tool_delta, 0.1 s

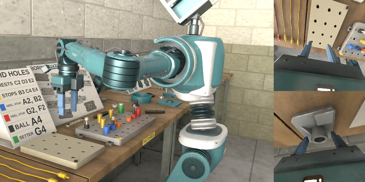R -251 384 1730, -45 87 21, -42 0 -91, 76. L -219 264 911, 0 100 0, 44 1 90, 50. Base. Camera 431, 1 20 98, 100 -6 0

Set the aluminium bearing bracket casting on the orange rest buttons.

R500499513500500500500 L500500500
